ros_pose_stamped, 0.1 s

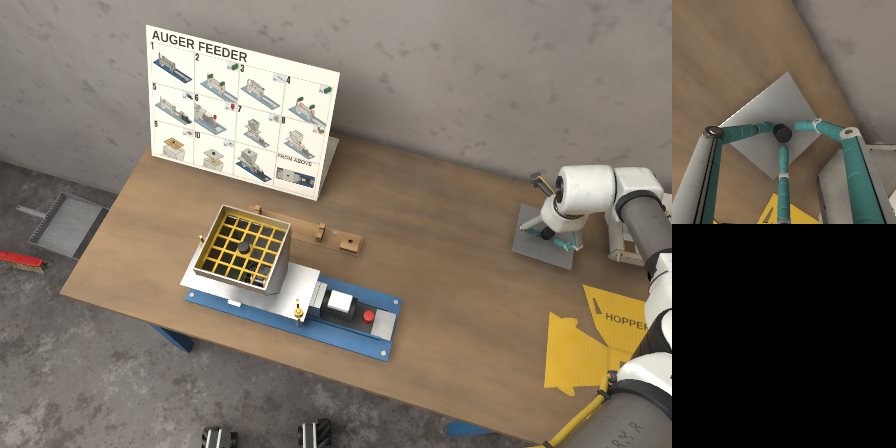R 558 -699 28, 18 -30 -94, -3 -95 30, 37, tips 0 -24 199, 22 13 200, -22 12 199. Base. Camera 132 -150 933, 46 -7 -89, -6 -100 4
pose: {position: {x: 0.5585, y: -0.6989, z: 0.0285}, orientation: {x: 0.984, y: -0.002, z: 0.091, w: 0.151}}
gripper: {position: 0.0370}
thumb: {thumb_x: 0.0000, thumb_y: -0.0239, thumb_z: 0.1993}
index: {index_x: 0.0217, index_y: 0.0129, index_z: 0.1997}
middle: {middle_x: -0.0222, middle_y: 0.0124, middle_z: 0.1994}
base: {forward: 0.0000, left: 0.0000, turn_left: 0.000}

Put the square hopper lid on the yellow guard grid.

pose: {position: {x: 0.5584, y: -0.6990, z: 0.0272}, orientation: {x: 0.984, y: -0.002, z: 0.090, w: 0.152}}
gripper: {position: 0.0340}
thumb: {thumb_x: 0.0000, thumb_y: -0.0218, thumb_z: 0.1991}
index: {index_x: 0.0187, index_y: 0.0109, index_z: 0.1997}
middle: {middle_x: -0.0202, middle_y: 0.0114, middle_z: 0.1994}
